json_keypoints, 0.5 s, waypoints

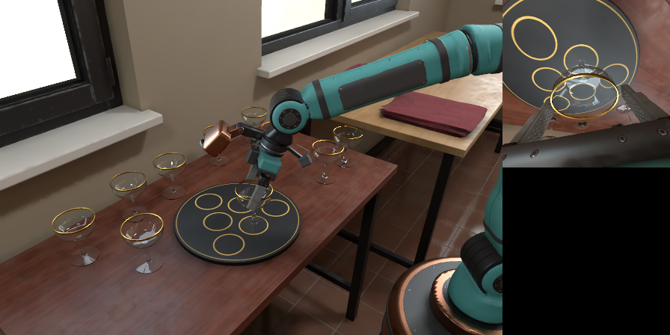R 506 497 881, 24 29 -93, -78 63 0, 106. Camera -98 1020 1428, 65 -56 -52, -66 -75 -1
{"arm": {"points": [478.0, 461.9, 992.1, 555.3, 457.0, 880.7, 457.4, 536.7, 880.9]}}

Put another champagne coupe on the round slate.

{"arm": {"points": [504.4, 424.9, 1059.0, 582.5, 415.2, 947.5, 485.4, 501.6, 947.7]}}
